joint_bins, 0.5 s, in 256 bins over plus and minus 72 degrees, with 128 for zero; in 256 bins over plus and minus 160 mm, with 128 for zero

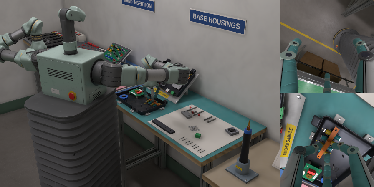R joints 76 39 -87 107 -141 106 60, 493 -187 830, 9 -4 -99, -90 43 -10, 30, tips 0 -24 147, 20 11 147, -20 11 146. L joints 113 97 -79 138 -128 151 -72, 219 421 1041, 0 0 -100, 56 -83 0, 142, tips 0 82 147, 71 -41 147, -71 -41 147. Torso joints 328. Base. Camera -1076 -988 1711, 78 44 -44, 48 -88 -2

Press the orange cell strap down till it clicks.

128 127 130 117 139 129 117 23 128 136 129 123 124 128 134 125 128 128 128 128 128 128 128 128 255 128 128 128 128 128 128 128 128 128 128 128 128 128
